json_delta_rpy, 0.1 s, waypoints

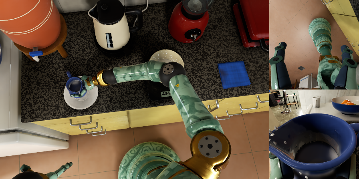R 541 -82 104, 59 79 -18, 80 -60 0, 40, tips 0 -26 95, 0 25 95. L 307 136 344, 0 0 -100, 0 -100 0, 83, tips 0 50 96, 0 -49 97. Camera 189 -36 975, 17 -22 -96, -79 -61 0

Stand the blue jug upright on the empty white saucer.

{"right": {"position": {"x": 1.0, "y": 2.4, "z": -16.8}, "rotation": {"roll": -0.2, "pitch": 0.0, "yaw": -0.4}, "grip": 0.30, "thumb": {"thumb_x": 0.0, "thumb_y": 31.8, "thumb_z": -12.9}, "index": {"index_x": 0.0, "index_y": -44.7, "index_z": -30.3}}, "left": {"position": {"x": -0.2, "y": 0.2, "z": 0.0}, "rotation": {"roll": 0.0, "pitch": -0.1, "yaw": 0.0}}}
